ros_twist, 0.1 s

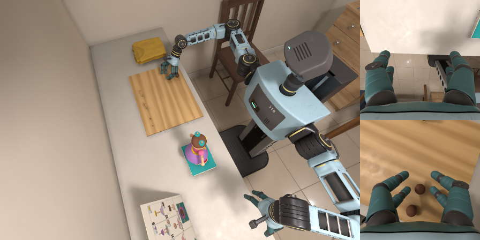R 420 -525 62, 54 20 -82, 35 -94 0, 41, tips 19 -29 131, 19 29 131, -19 29 131, -19 -28 131. L 377 361 211, 0 0 -100, 0 -100 0, 112, tips 19 66 131, 19 -66 131, -19 -66 131, -19 66 131. Base. Camera 635 244 945, -16 -43 -89, -92 39 -2

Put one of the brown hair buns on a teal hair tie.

right_twist: {linear: {x: 0.000, y: 0.000, z: -0.052}, angular: {x: 0.00, y: 0.00, z: 0.00}}
right_gripper: {position: 0.041}
right_thumb: {thumb_x: 0.000, thumb_y: 0.000, thumb_z: 0.000}
right_index: {index_x: 0.000, index_y: 0.000, index_z: 0.000}
right_middle: {middle_x: 0.000, middle_y: 0.000, middle_z: 0.000}
right_ring: {ring_x: 0.000, ring_y: 0.000, ring_z: 0.000}
left_twist: {linear: {x: 0.000, y: 0.000, z: 0.000}, angular: {x: 0.00, y: 0.00, z: 0.00}}
left_gripper: {position: 0.112}
left_thumb: {thumb_x: 0.000, thumb_y: 0.000, thumb_z: 0.000}
left_index: {index_x: 0.000, index_y: 0.000, index_z: 0.000}
left_middle: {middle_x: 0.000, middle_y: 0.000, middle_z: 0.000}
left_ring: {ring_x: 0.000, ring_y: 0.000, ring_z: 0.000}
cmd_vel: {linear: {x: 0.000, y: 0.000}, angular: {z: 0.00}}
